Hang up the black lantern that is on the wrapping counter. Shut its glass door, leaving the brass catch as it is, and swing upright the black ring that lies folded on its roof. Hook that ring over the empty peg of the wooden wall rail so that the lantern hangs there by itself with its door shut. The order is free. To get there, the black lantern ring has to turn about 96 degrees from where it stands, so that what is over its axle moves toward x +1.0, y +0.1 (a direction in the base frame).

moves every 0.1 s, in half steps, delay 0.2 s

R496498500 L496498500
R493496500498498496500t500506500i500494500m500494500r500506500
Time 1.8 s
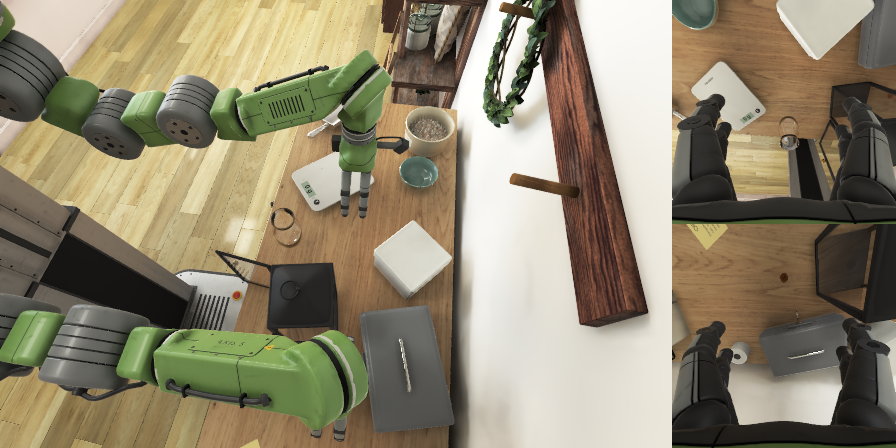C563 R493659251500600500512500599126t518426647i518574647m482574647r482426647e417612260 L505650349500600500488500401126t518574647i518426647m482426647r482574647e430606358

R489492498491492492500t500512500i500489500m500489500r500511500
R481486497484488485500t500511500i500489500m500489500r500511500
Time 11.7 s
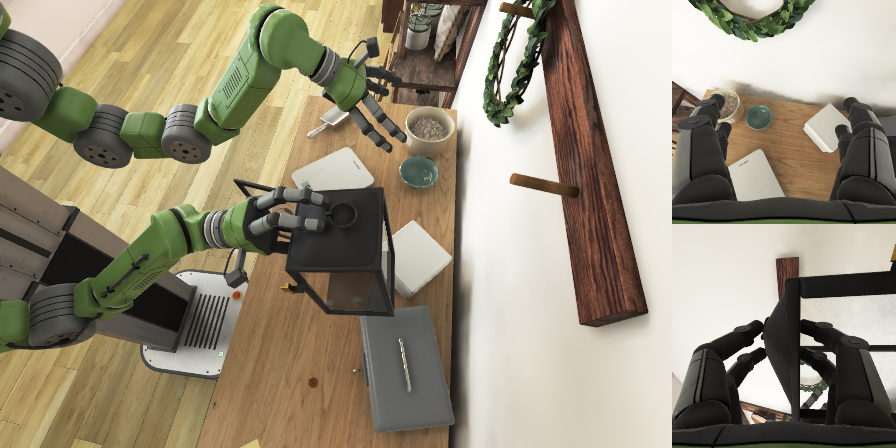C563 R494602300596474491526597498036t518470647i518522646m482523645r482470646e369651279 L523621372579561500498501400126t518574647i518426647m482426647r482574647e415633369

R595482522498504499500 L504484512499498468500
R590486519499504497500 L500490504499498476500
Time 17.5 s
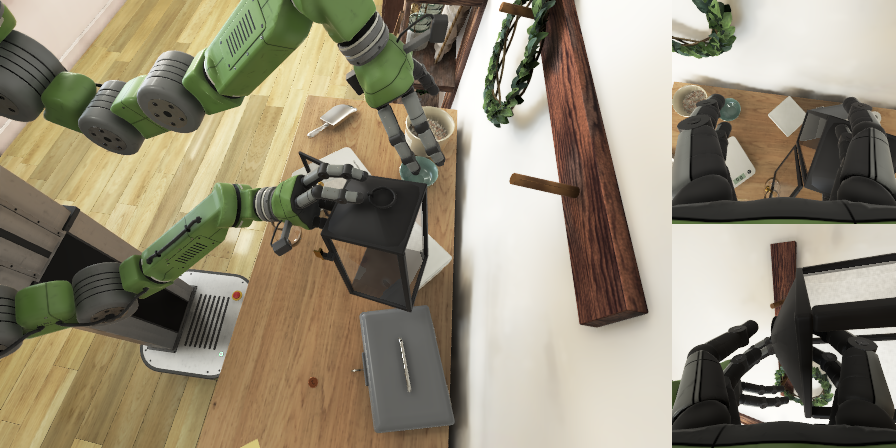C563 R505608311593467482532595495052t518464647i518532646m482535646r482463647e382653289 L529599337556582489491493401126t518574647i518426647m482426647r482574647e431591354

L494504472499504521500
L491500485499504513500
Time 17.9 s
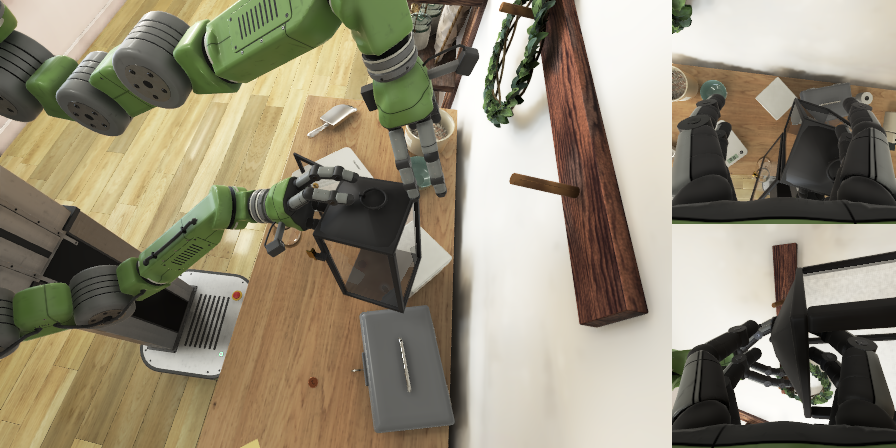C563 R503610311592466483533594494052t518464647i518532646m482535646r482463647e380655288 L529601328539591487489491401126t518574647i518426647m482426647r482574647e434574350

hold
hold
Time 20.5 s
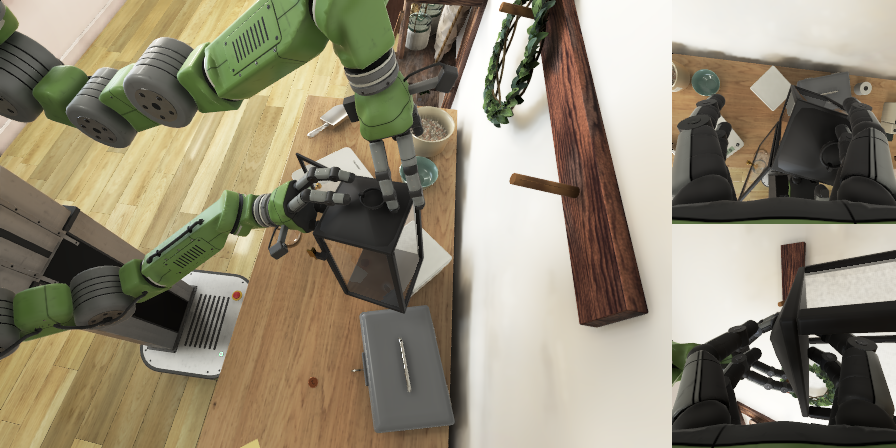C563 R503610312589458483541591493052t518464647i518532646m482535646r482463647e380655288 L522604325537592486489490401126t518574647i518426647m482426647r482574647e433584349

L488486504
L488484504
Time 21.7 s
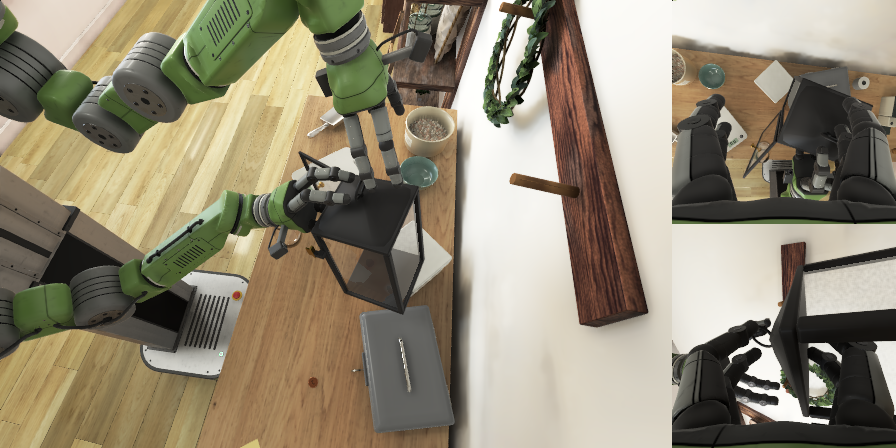C563 R503610312589458483541591493051t518464647i518531646m482535645r482463647e380655288 L514597330537592486489489401126t518574647i518426647m482426647r482573647e428584351

L490500501
hold
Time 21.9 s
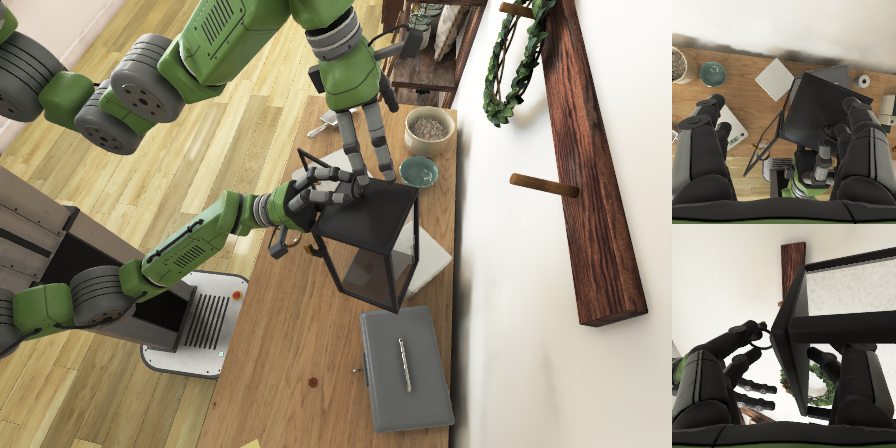C563 R502610312589458483541591493051t518464647i518531646m482535645r482463647e380655288 L512597331537592486489489401126t518574647i518426647m482426647r482573647e427585352

hold
hold
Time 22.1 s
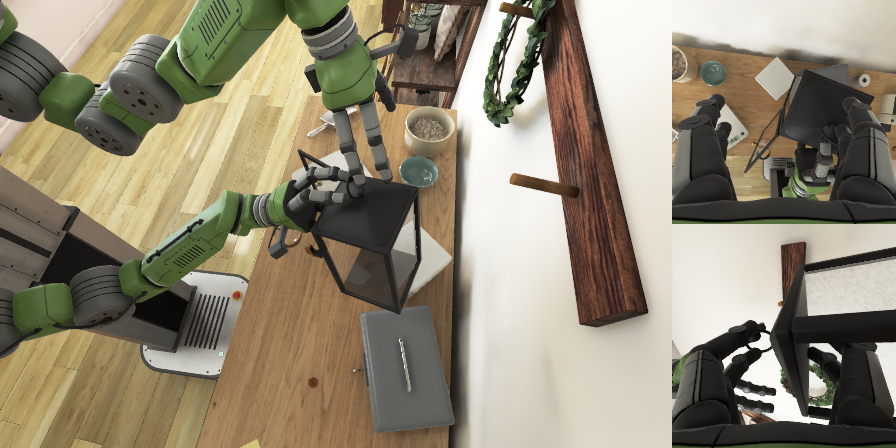C563 R502610312589458483541591493051t518464647i518531646m482535645r482463647e380655288 L511597331537592486489490401126t518574647i518426647m482426647r482574647e426585352

hold
L496496500
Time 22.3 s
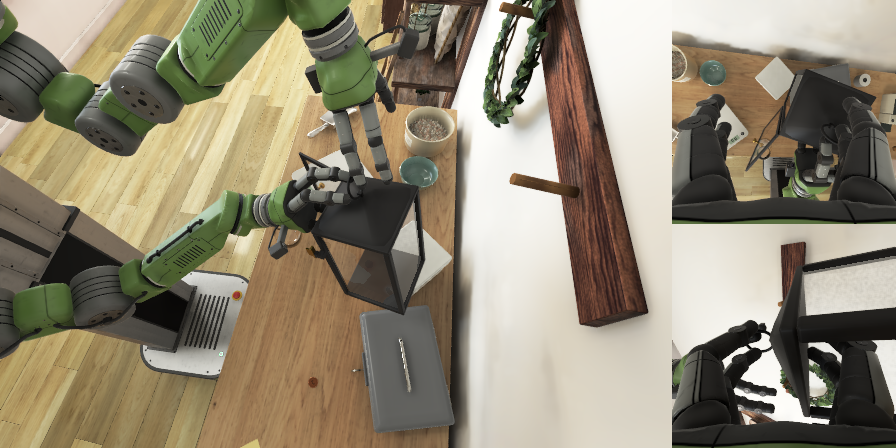C563 R503610312589458483541591493051t518464647i518531646m482535645r482463647e380655288 L511597331537592486489490401126t518574647i518426647m482426647r482574647e426585352

hold
hold
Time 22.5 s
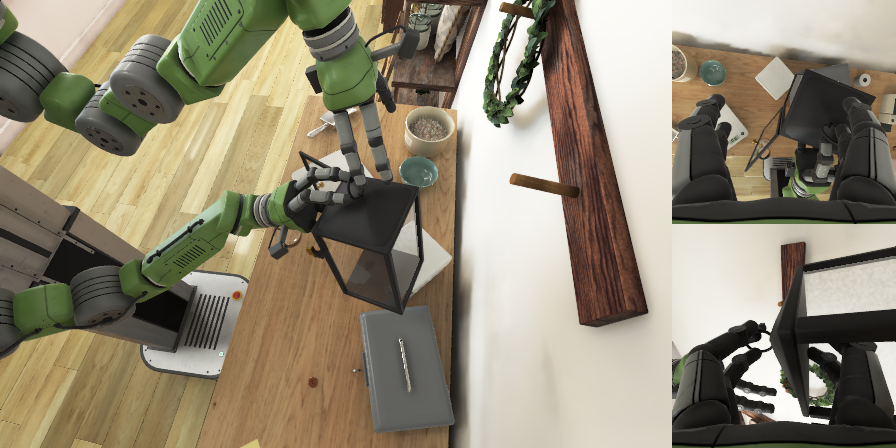C563 R503610312589458483541591493051t518464647i518531646m482535645r482463647e380655288 L511597331537592486489490401126t518574647i518426647m482426647r482574647e426585352

hold
L500494507499500497500
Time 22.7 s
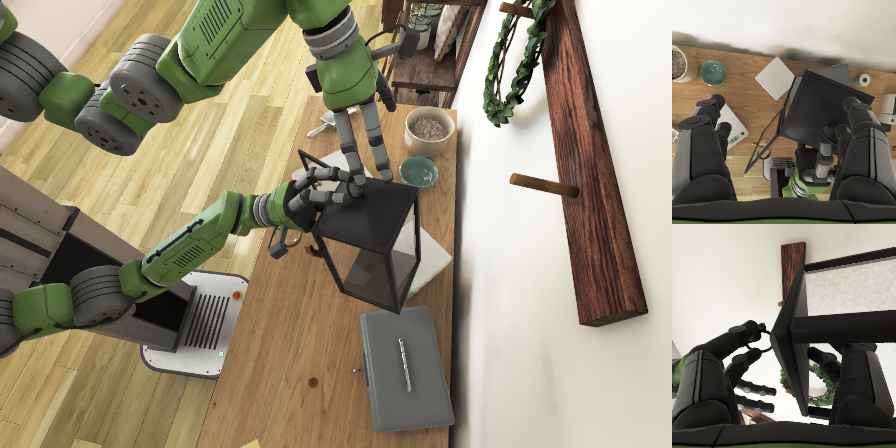C563 R502610312589458483541591493051t518464647i518531646m482535645r482463647e380655288 L511597331537592486489490401126t518574647i518426647m482426647r482574647e427585352

R498494499 L506490520500500493500
R503490499 L514484542501498487500
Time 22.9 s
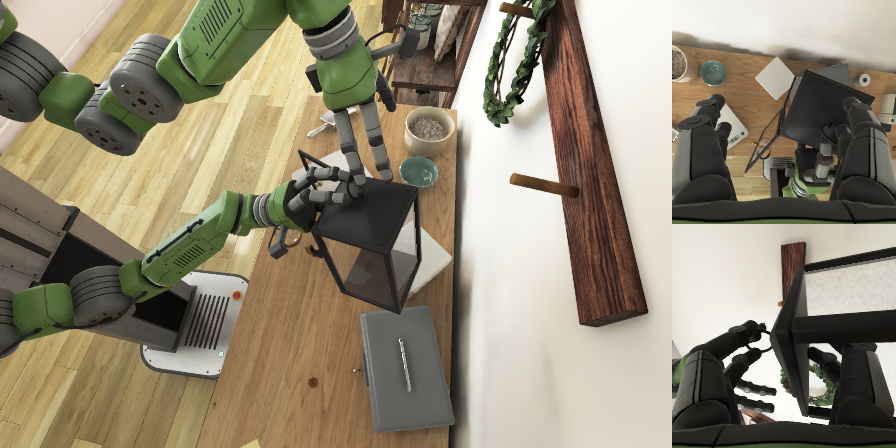C563 R502610312589458483541591493051t518464647i518531646m482535645r482463647e380655288 L511597331537592486489490401126t518574647i518426647m482426647r482574647e427585352

R507486497 L520484562501496479500
R514480497500498500500 L521488572501494472500
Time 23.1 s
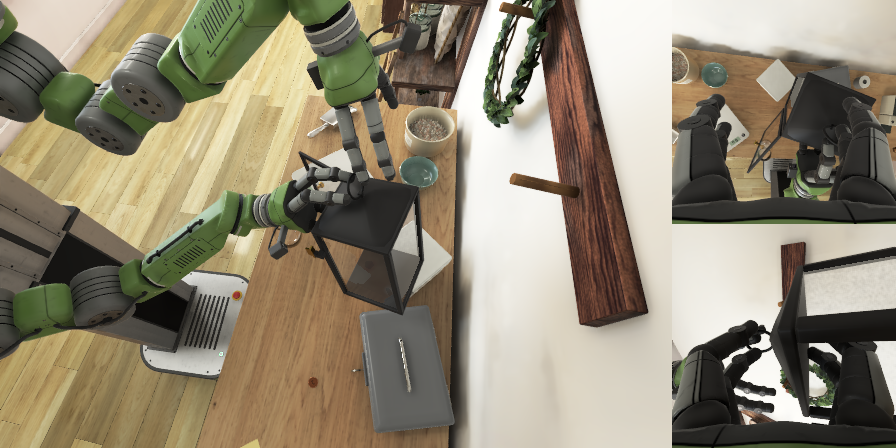C563 R503610312589458483541591493051t518464647i518531646m482535645r482463647e380655288 L512596333538591486488490401126t518574647i518426647m482426647r482574647e427585353

R522474495500496500500 L521498575502494471500
R532468494501494498500 L520506574503494469500
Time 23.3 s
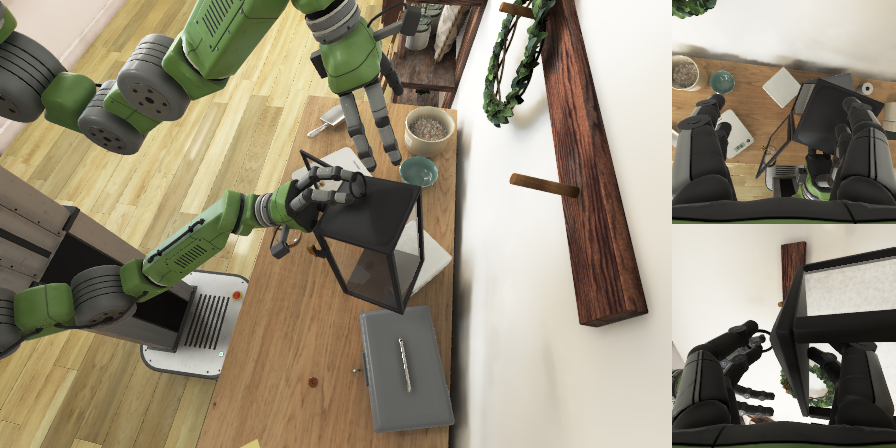C563 R504609311589458483541591493051t518464647i518531646m482535645r482463647e381654288 L515594339545588487489491401126t518574647i518426647m482426647r482574647e427587356

R540466490501494498500 L521514572503494469500
R548462488500494500500 L519524571502492471500
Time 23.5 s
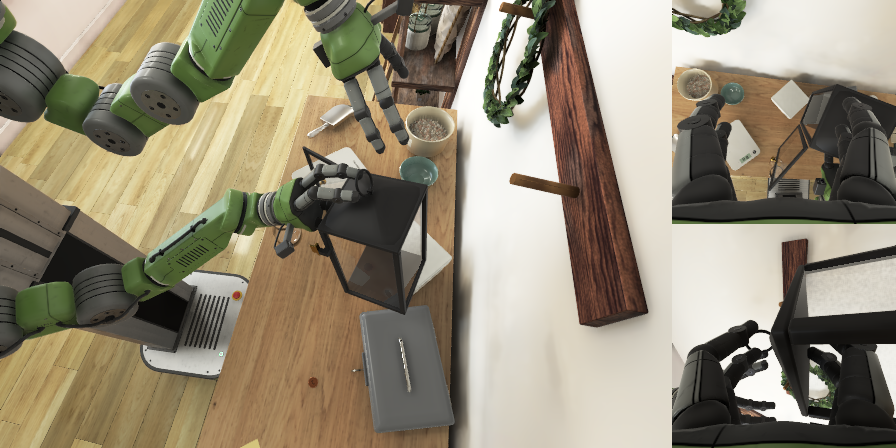C563 R506607311590458484541591493051t518464647i518531646m482535645r482463647e383653288 L518594347554583488490493401126t518574647i518426647m482426647r482574647e427594360

R553462486500492500500 L517530567500492469500
R556464486500492500500 L514540563501494468500
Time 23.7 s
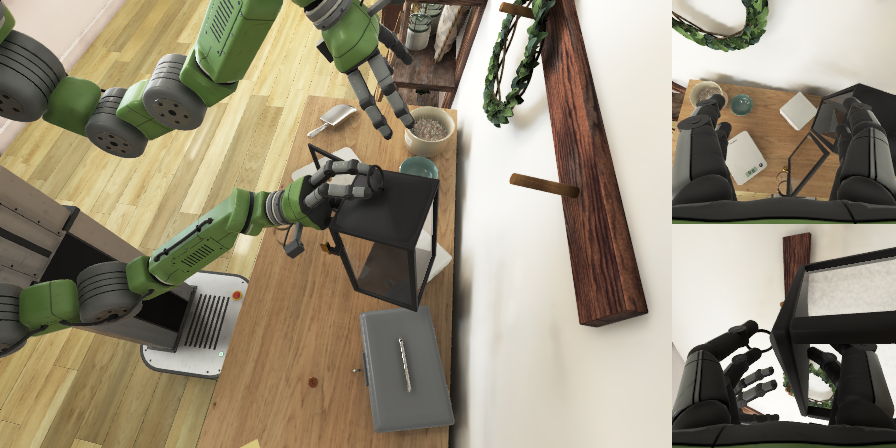C563 R511604311590458486542591494052t518464647i518531646m482535645r482463647e386651288 L520595355564577491492495400126t518574647i518426647m482426647r482574647e426602363

R556468486500492500500 L512548560503494469500
R553472486500492500500 L508552548503494469500
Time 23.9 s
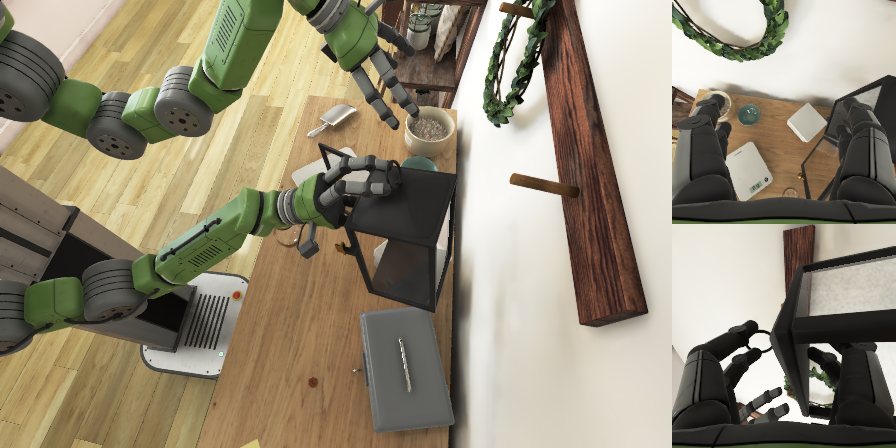C563 R517600310590458488542591495051t518464647i518531646m482535645r482463647e391647288 L523598362572569493494496400126t518574647i518426647m482426647r482574647e425611367

R549478486502492501500 L504552535503494469500
R542482489502494501500 L501550524503494469500
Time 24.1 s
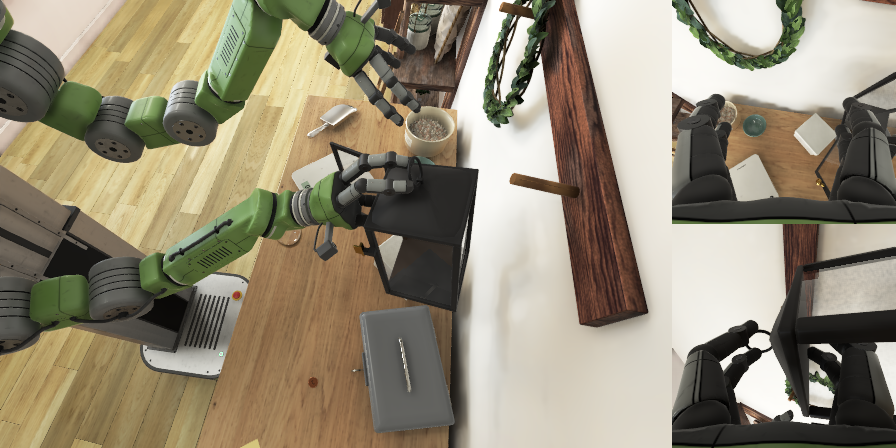C563 R523597309590458491542591496051t518464647i518531646m482535645r482463647e396644288 L525603369579561495496497400126t518574647i518426647m482426647r482574647e422621370

R532486490500496500500 L499540513502494471500
R520490494 L497528505502494475500
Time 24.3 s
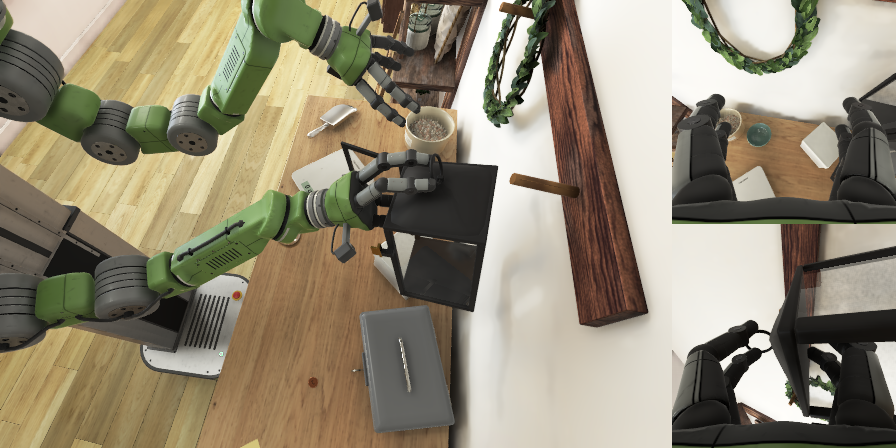C563 R529596308591458493541591497051t518464647i518531646m482535645r482463647e401641288 L526609374585552497497499400126t518574647i518426647m482426647r482574647e418631371

R512492496500498500500 L494516501500496481500
R505492496 L494508498500498488500
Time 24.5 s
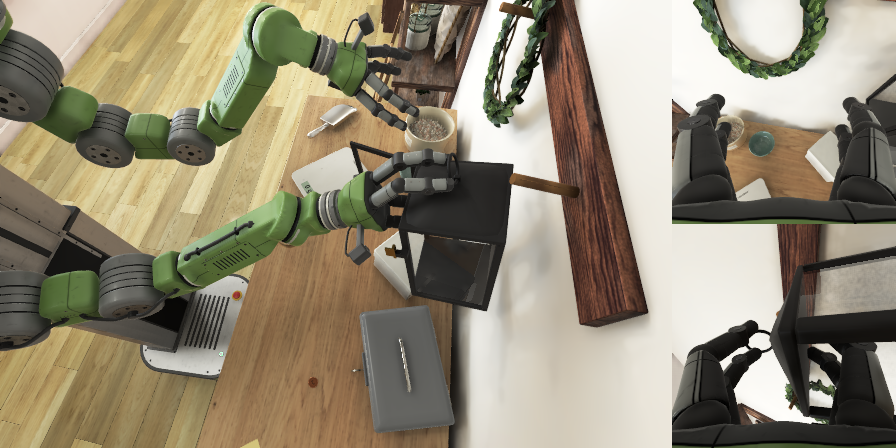C563 R534595307591459495541591498051t518464647i518531646m482535645r482463647e404639288 L527613376591543499499499400126t518574647i518426647m482426647r482574647e413639371

hold
hold
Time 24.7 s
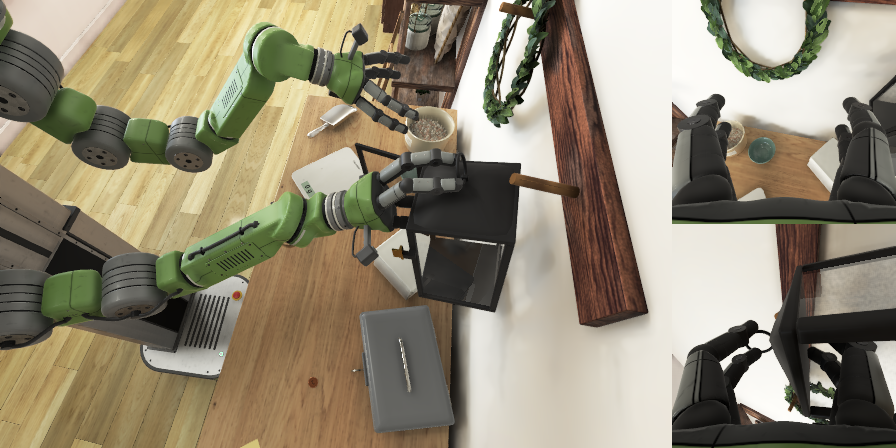C563 R535594307591459495541591498051t518464647i518531646m482535645r482463647e406638288 L527615376593536501501499400126t518574647i518426647m482426647r482574647e410643371

hold
hold
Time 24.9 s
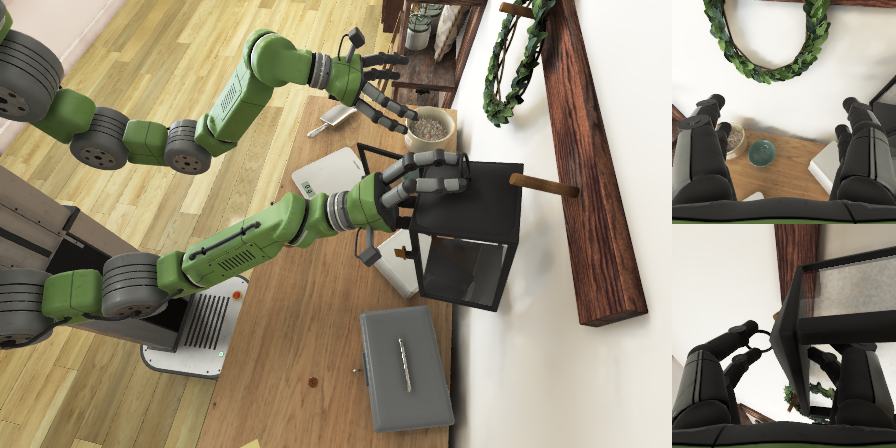C563 R536594307591459496541591498051t518464647i518531646m482535645r482463647e406638288 L526615376594534501501500400126t518574647i518426647m482426647r482574647e409645371

R497494498
L497496498
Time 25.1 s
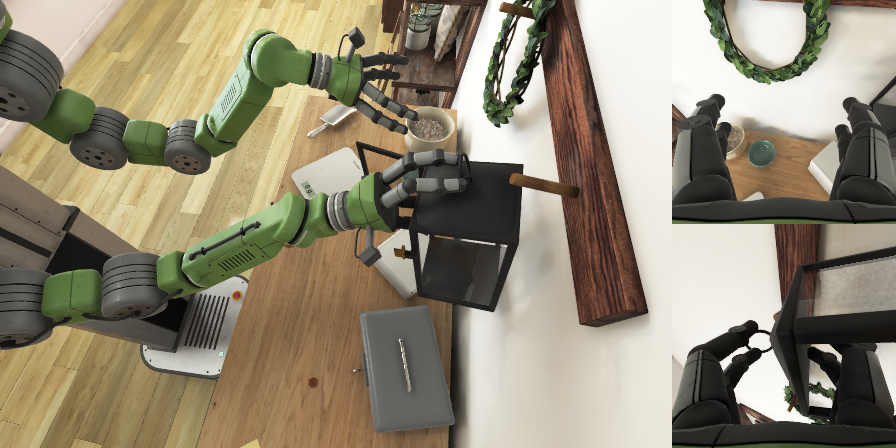C563 R536594307591459496541591498051t518464647i518531646m482535645r482463647e406638288 L526615376594534501501500400126t518574647i518426647m482426647r482574647e409645371

R495494497 L498496496
hold
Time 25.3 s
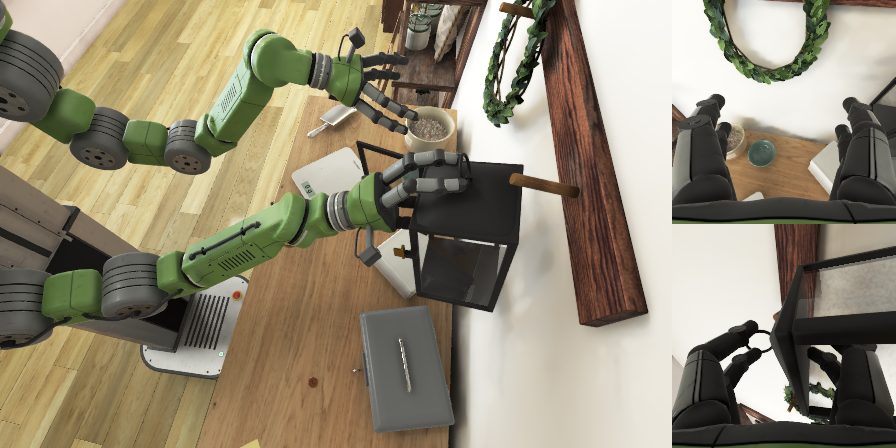C563 R536594307591459496541591498051t518464647i518531646m482535645r482463647e406637288 L527615376594534501501500400126t518574647i518426647m482426647r482574647e409645371

hold
hold
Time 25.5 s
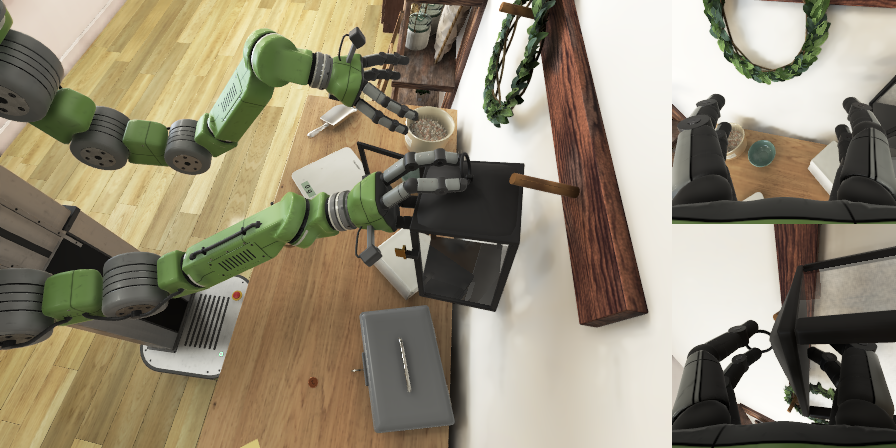C563 R536594307591459496541591498051t518464647i518531646m482535645r482463647e406637288 L527615376594534501501500400126t518574647i518426647m482426647r482574647e409645371

R499490494501498498500
R507486493504498498500
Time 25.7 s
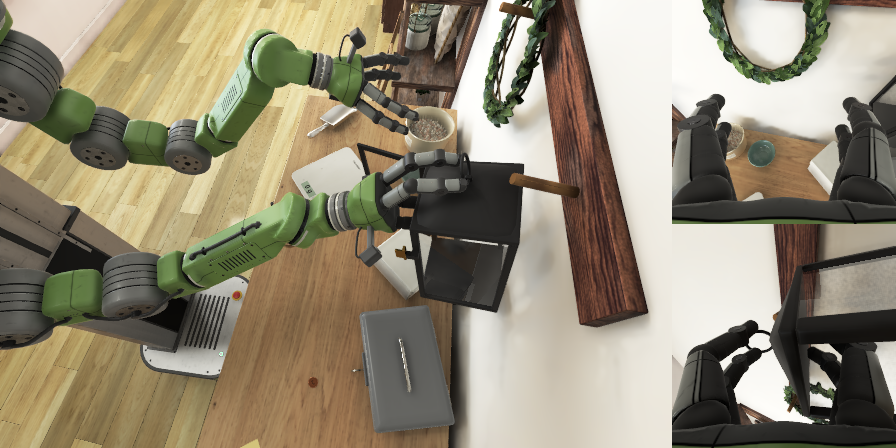C563 R536594306591459496541591498051t518464647i518531646m482535645r482463647e406637288 L527615376594534501501500400126t518574647i518426647m482426647r482574647e409645371

R513484491
R517486492503498502500e522488499 Le503496499
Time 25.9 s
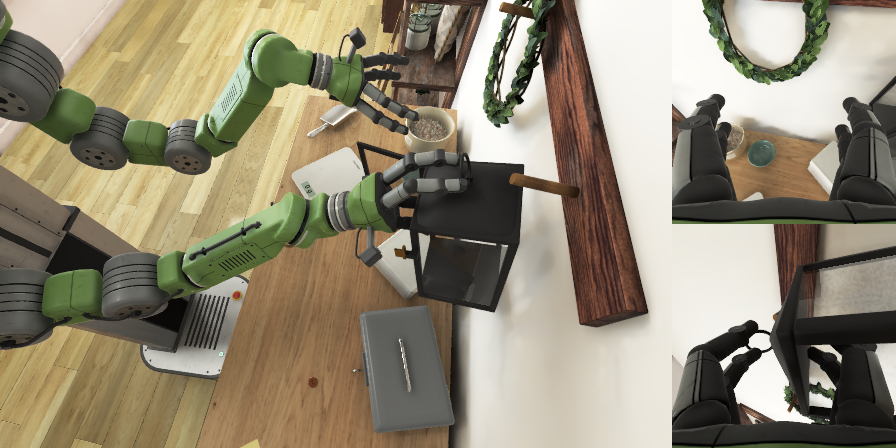C563 R536594306591459496541591499051t518464647i518531646m482535645r482463647e406637287 L527615376594534501501500400126t518574647i518426647m482426647r482574647e409645371

R520490491506496506500
R523492491506496509500
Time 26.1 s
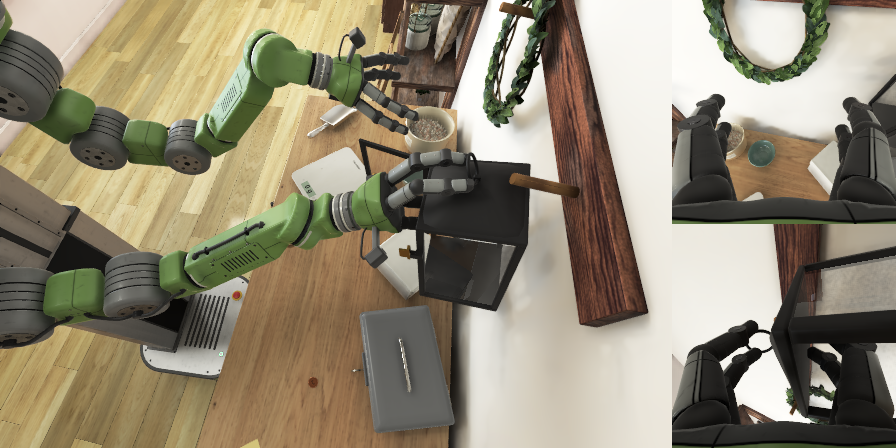C563 R538593306591458496542591500051t518464647i518531646m482535645r482463647e408636287 L527615376594534501501500400126t518574647i518426647m482426647r482574647e409645371

R523494491505496510500
R521494490504496512500
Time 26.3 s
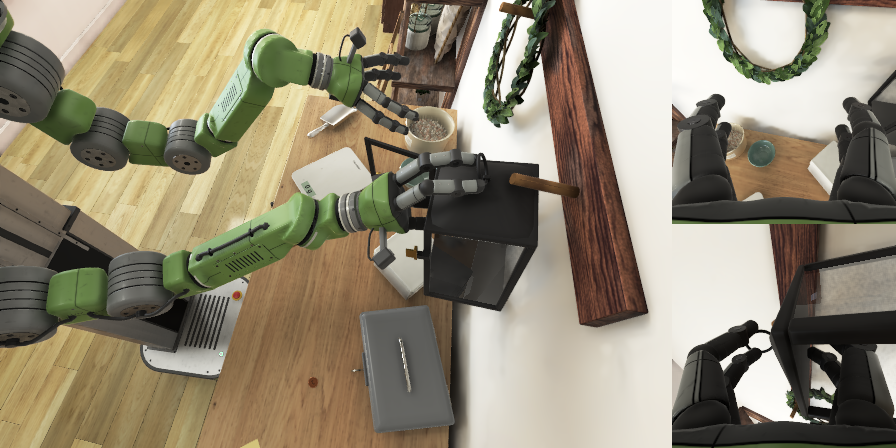C563 R541592305592460496540592502051t518464647i518531646m482535645r482463647e410635287 L527615376594534501501500400126t518574647i518426647m482426647r482574647e409644371

R520498491505496515500
R519498493505496515500
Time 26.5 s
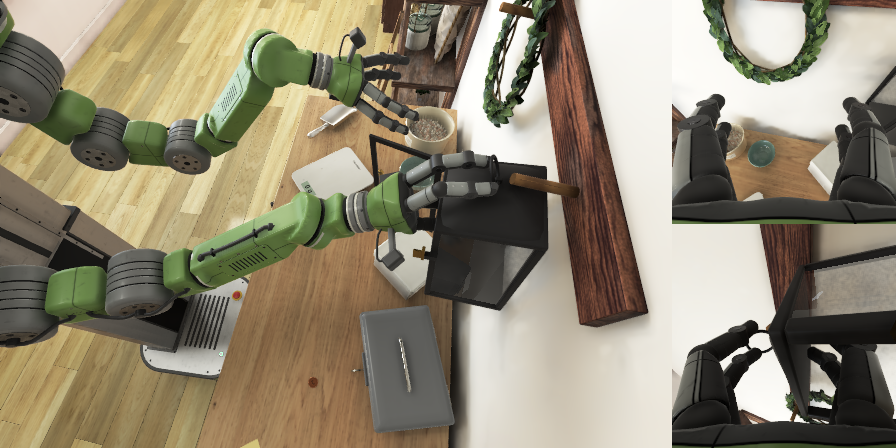C563 R544592304593464497536593504051t518464647i518531646m482535646r482463647e412631287 L527615376594534501501500400126t518574647i518426647m482426647r482574647e409644371

R517498496505496515500
R515500498503496514500
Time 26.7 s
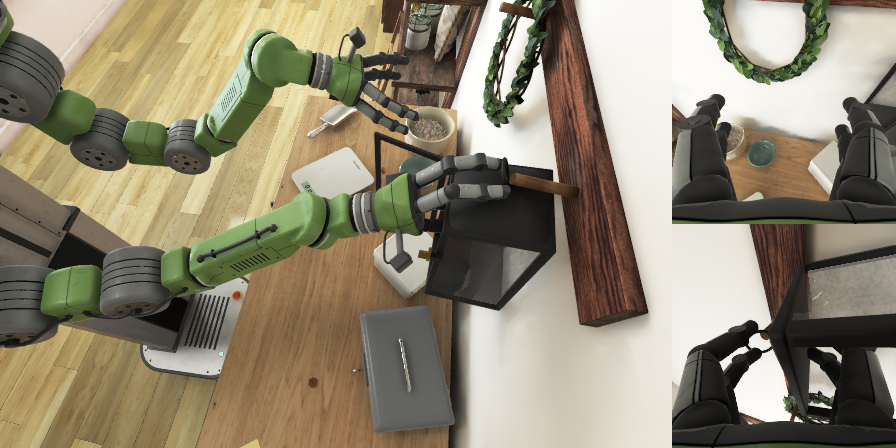C563 R547593304595469498531595506051t518464647i518531646m482535645r482463647e413627286 L527615376594534501501500400126t518574647i518426647m482426647r482574647e409644371

R513504499501496513500
R509506496502498511500
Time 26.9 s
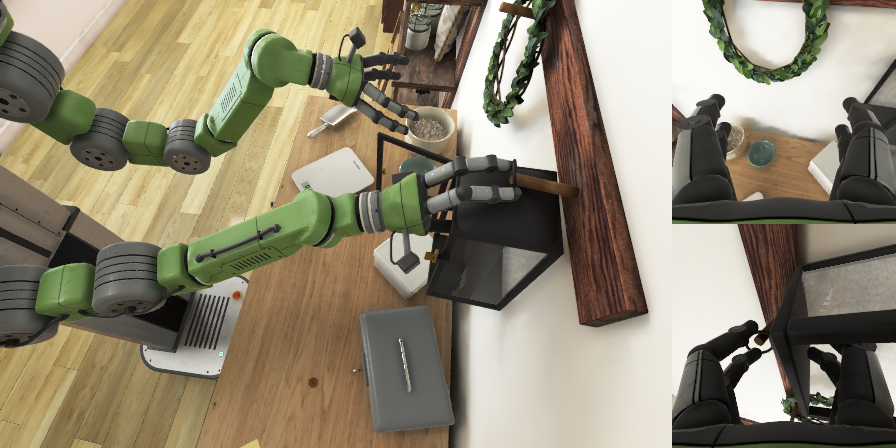C563 R549594303597474499526596508051t518464647i518531646m482535645r482463647e414622286 L527615376594534501501500400126t518574647i518426647m482426647r482574647e409644371

R503510495501498506500
R497512493r500501500
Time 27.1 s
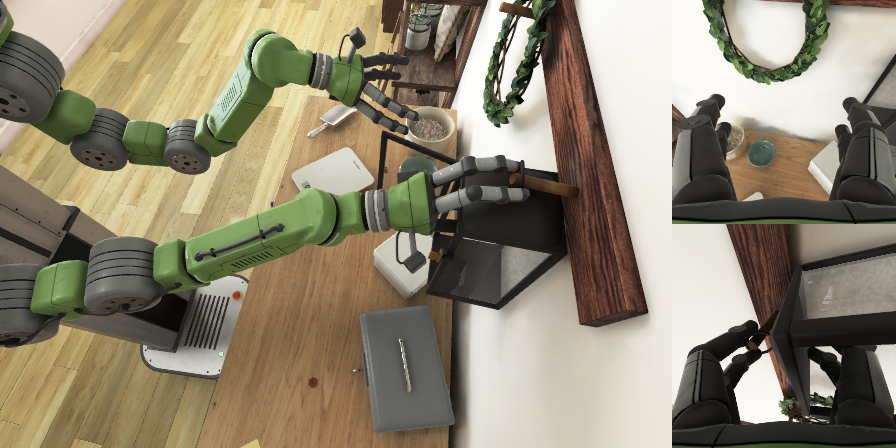C563 R551595304598479500521597508051t518464647i518531646m482535646r482463647e415617286 L527615376594534501501500400126t518574647i518426647m482426647r482574647e409644371

R494512494499500502500
R496506495
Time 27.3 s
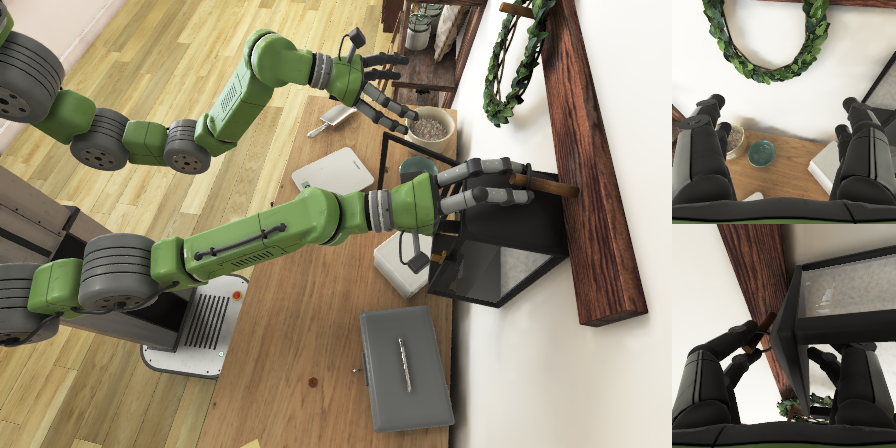C563 R552595304598481500519598509051t518464647i518531646m482535645r482463646e415615286 L527615376594534501501500400126t518574647i518426647m482426647r482574647e409644371

hold
Rt500501499r500502500
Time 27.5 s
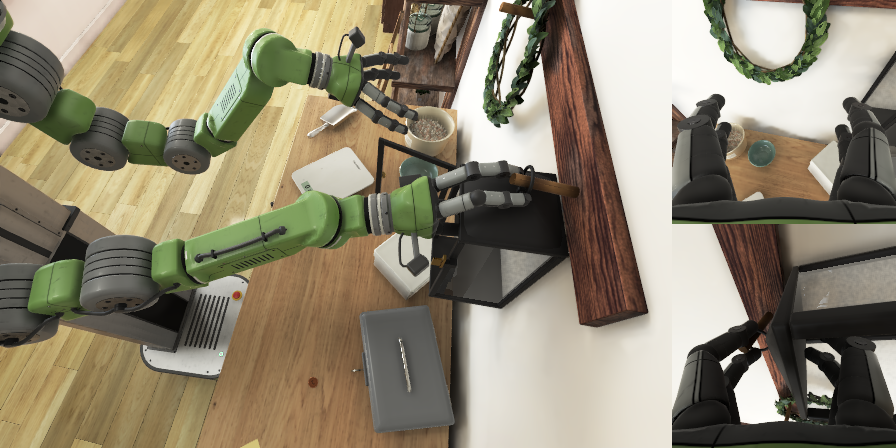C563 R552597304598482501518598508050t518464647i518530646m482531645r482463647e415616285 L526615376594534501501500400126t518574647i518426647m482426647r482574647e409644371

R496500495m500498500r500501500
R496504495t499500500m500499500 L496498491
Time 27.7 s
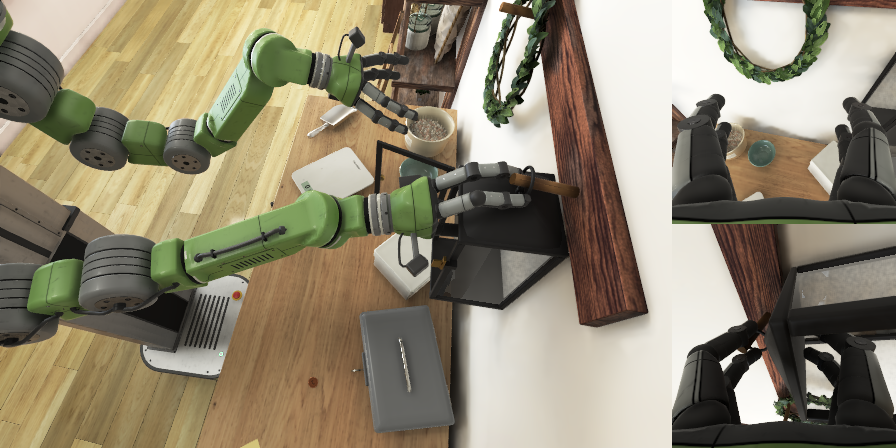C563 R552597303598482501518598508050t519463647i518530646m482531645r482464647e415616285 L527615376594534501501500400126t518574647i518426647m482426647r482574647e409644371

R495508497t500499501i500501500m500501500r500498500 L497498482
R492512497t500497501i500502500m500503500r500497500 L497496467502498501500
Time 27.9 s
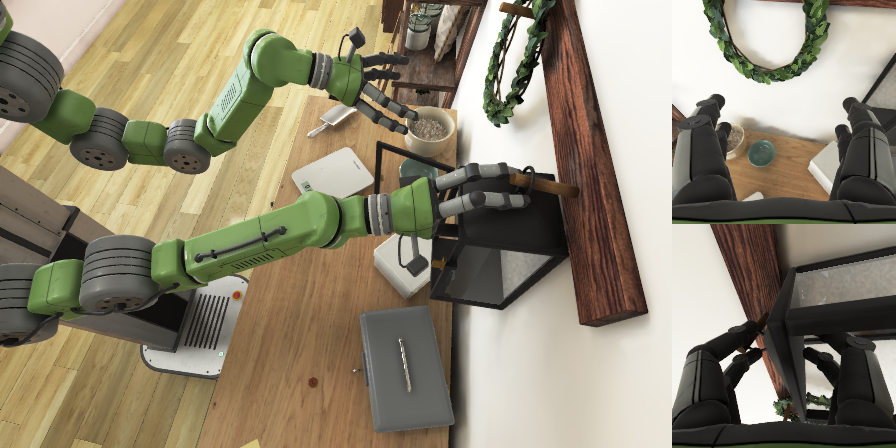C563 R552598303598482501518598508049t519464646i518530646m482530645r482465647e415616285 L527615376594534501501500400126t518574647i518426647m482426647r482574647e409644371

R487512499t500497500i500503500m500504500r500496500 L496496455
R477510502t500497500i500503500m500504500r500496500 L496496443500498500500
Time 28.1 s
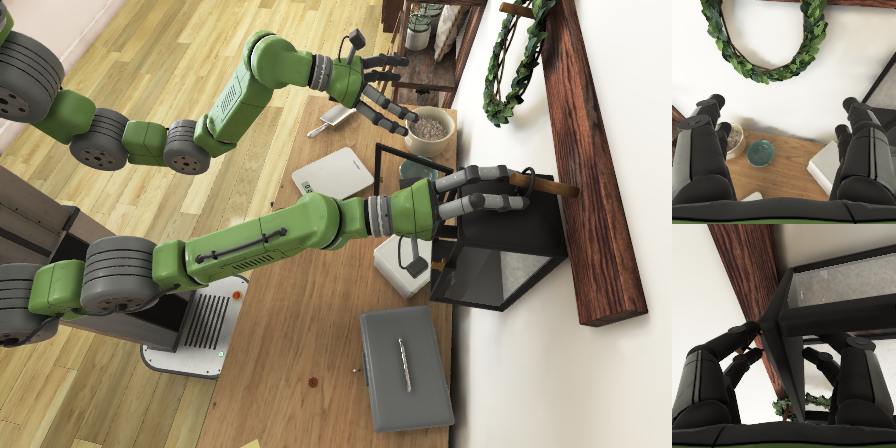C563 R552598303598482500518598508050t518464647i518530646m482530645r482464647e415617285 L527615374594534501501499400126t518574647i518426647m482426647r482574647e409644370

R465508504t500493500i500511501m500510501r500493500 L494498439
R448506507t500490500i500515501m500514501r500490500 L479496447
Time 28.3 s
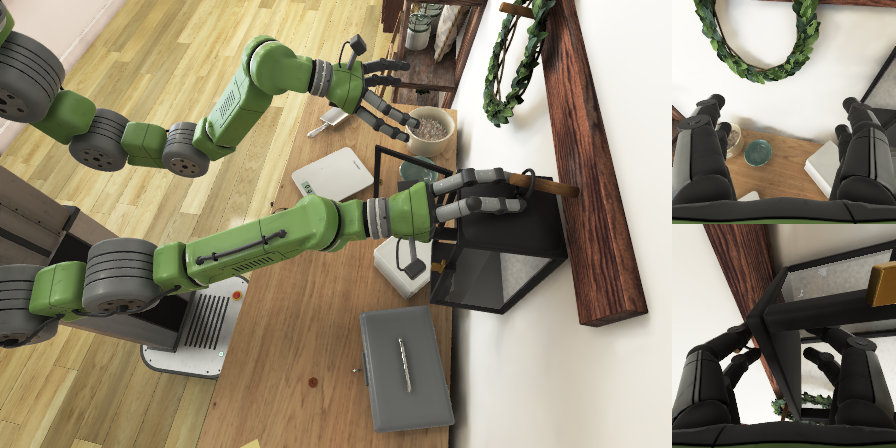C563 R551600303598482500518598508054t518462647i518531646m482532645r482462647e414618285 L527615370594535502502500400126t518574647i518426647m482426647r482574647e409644367

R433502509t500493499m500512501r500493500 L463496458
R416498513 L455496459
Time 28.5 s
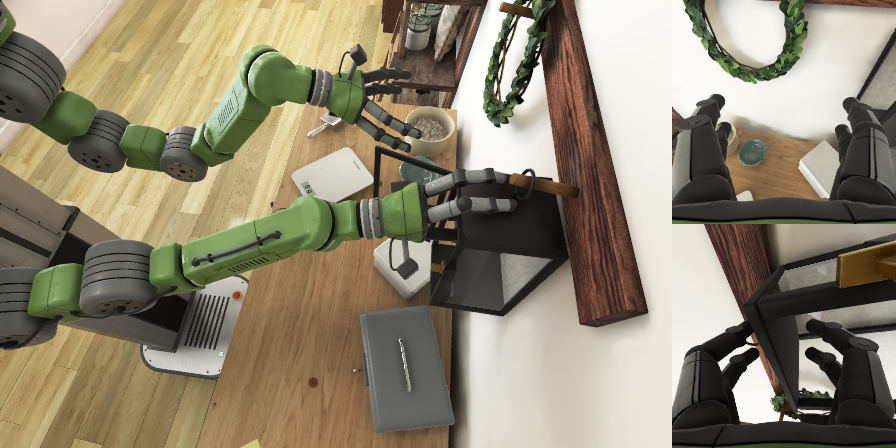C563 R548601304598482501518598509060t518459647i518534646m482535645r482459647e411620285 L527615364594535503503500400126t518574647i518426647m482426647r482574647e409644364

R405498511 L454498452500502500500
R404498498500502500500i500502500 L461498445
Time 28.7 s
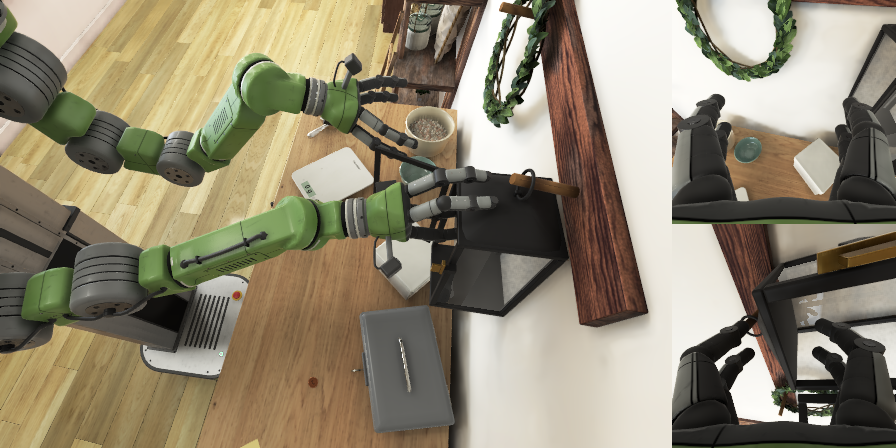C563 R542602305598482501518598509076t518453647i518544647m482545646r482453647e405621285 L523615359594534503503500400126t518574647i518426647m482426647r482574647e407645362

R407498482500506500500 L470498439500504500500
R415498458501510498500 L481498433
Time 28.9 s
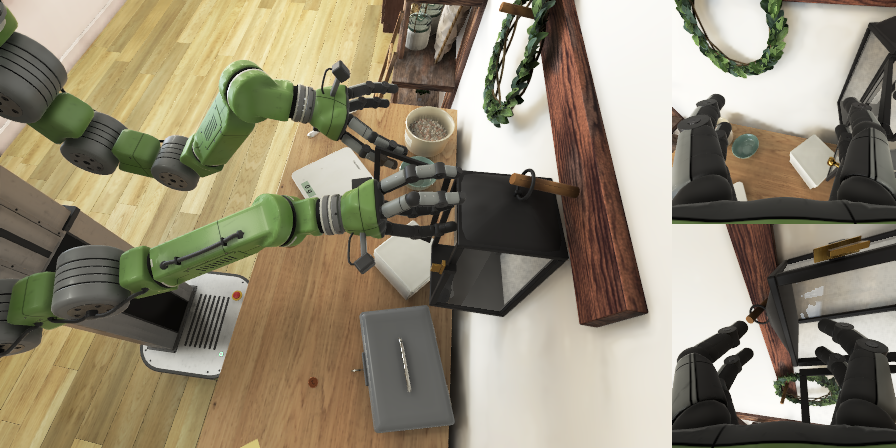C563 R533602306598482501518598509078t518452646i518546647m482547646r482453647e397623284 L519615354594534502502500400126t518574647i518426647m482426647r482574647e404647360

R421498441501512498500 L489500431
R433498427500514500500 L500500429500502500500
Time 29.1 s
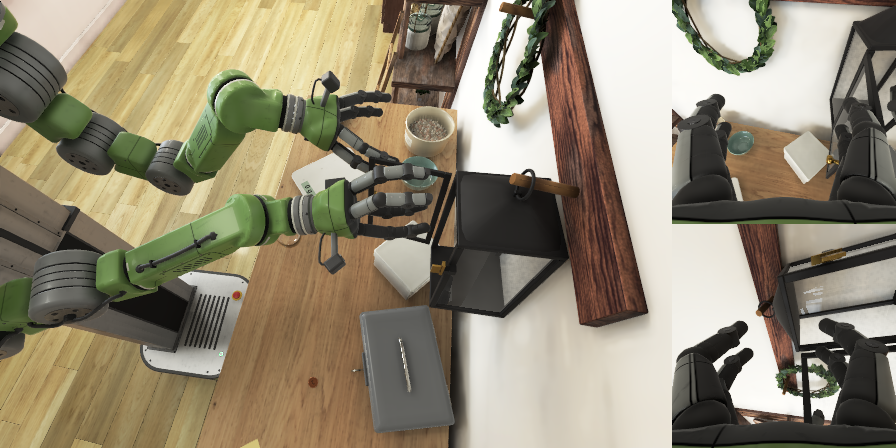C563 R523602305598483499517598508079t518452646i518547647m482547646r482453647e388625283 L516615348594534501501500400126t518574647i518426647m482426647r482574647e403648358

R441498420500514500500 L507498429500504500500
R454500423501514498500 L517498432500504500500
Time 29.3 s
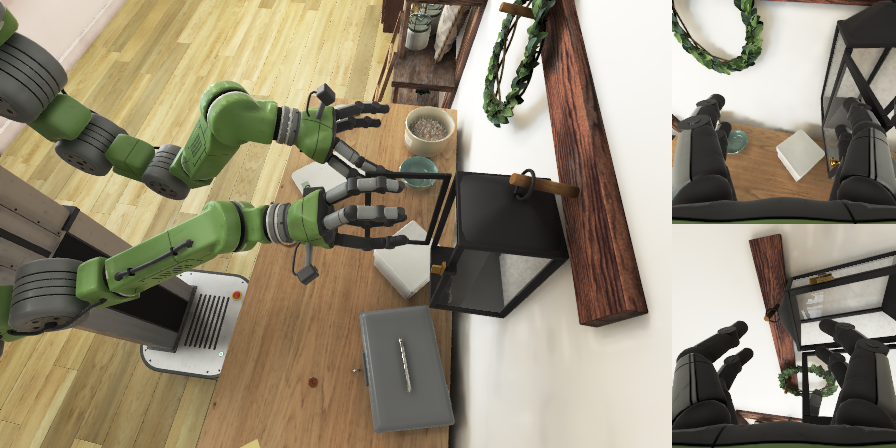C563 R515602299598482495518598508080t518452646i518548647m482547646r482453647e380627280 L514615341594534501501500400126t518574647i518426647m482426647r482574647e402647355

R463496432499512497500 L527500439
R474498448498510499500 L537498450500504500500
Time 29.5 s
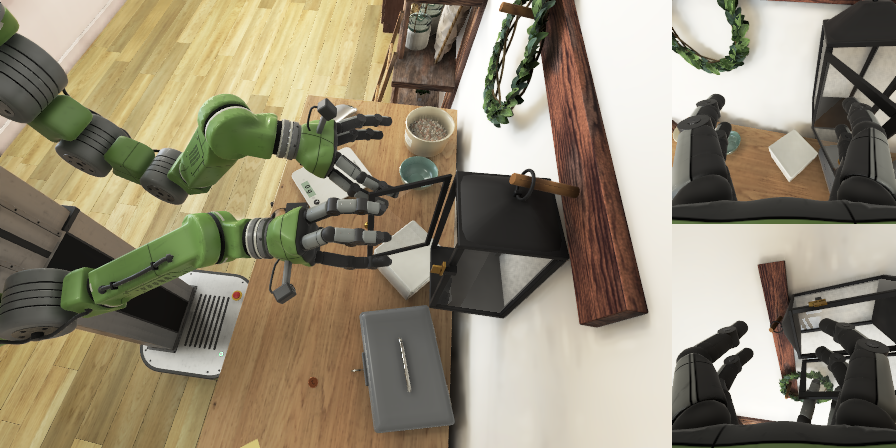C563 R509602291598483491518598507080t518452646i518548647m482547646r482453647e374631277 L515615334594534500500500400126t518574647i518426647m482426647r482574647e403646351

R484500466500506500500 L544498464
R491498485 L548498481
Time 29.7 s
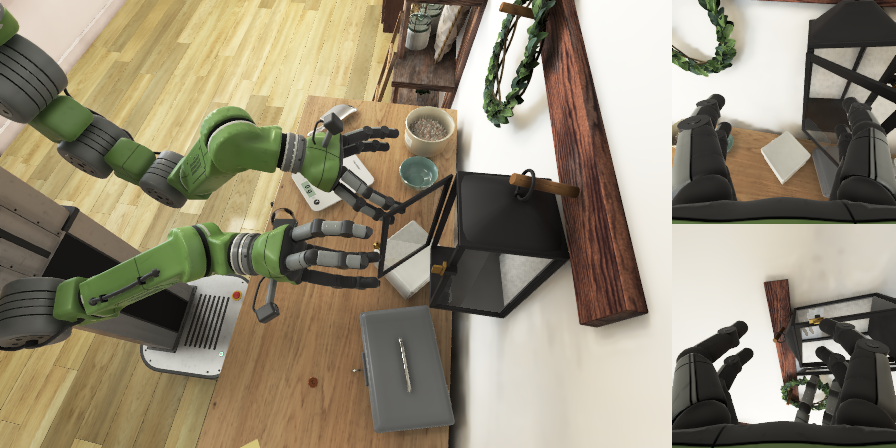C563 R505602284598482487519598506080t518452646i518548647m482547646r482453647e371634275 L518615327594535499499500400126t518574647i518426647m482426647r482574647e405644348

R496498495500502500500 L548498492501502498500
L541498502
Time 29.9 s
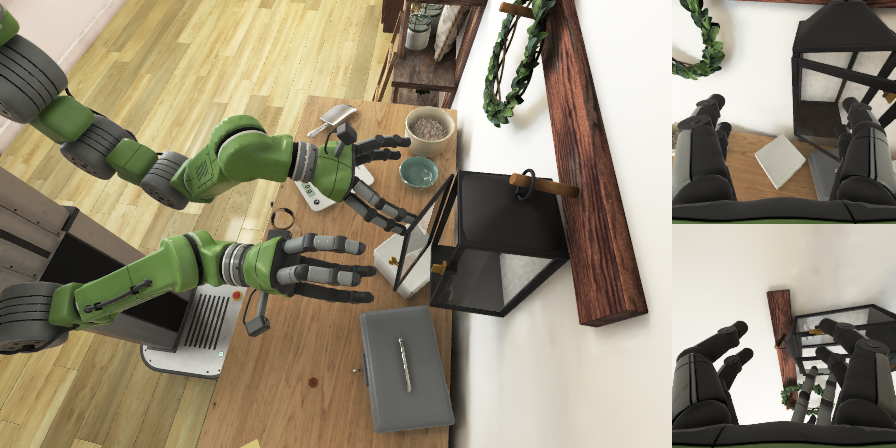C563 R503602279597482485519598506080t518452646i518548647m482547646r482453647e370635274 L523615323594535498498500400126t518574647i518426647m482426647r482574647e408642346

L533498507
L526496507498502499500
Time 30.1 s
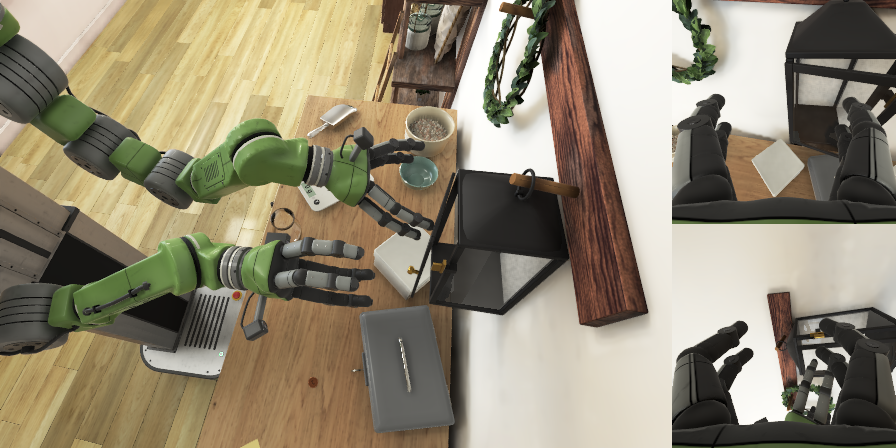C563 R503602279597483484519598506080t518452646i518548647m482547646r482453647e369635274 L529615321594535498497500400126t518574647i518426647m482426647r482574647e412639345

L518498505
L510498504
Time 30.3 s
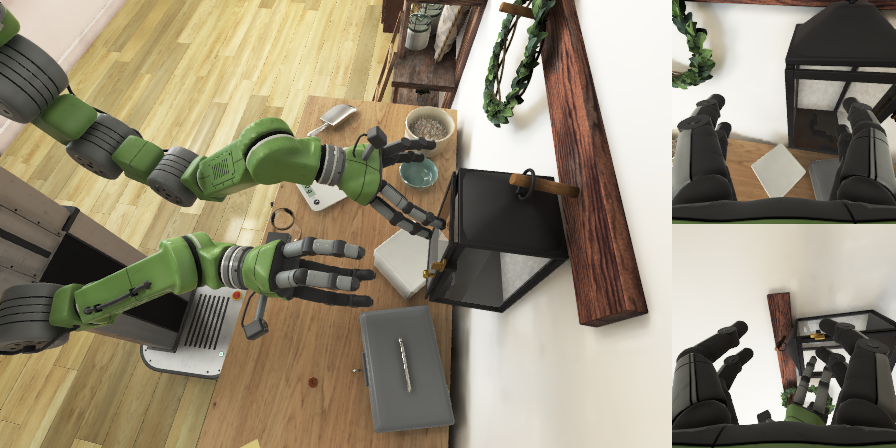C563 R503602279597483484519598505080t518452646i518548647m482547646r482453647e369635274 L533615322594535497497501400126t518574647i518426647m482426647r482574647e414637345

hold
Lt501498501
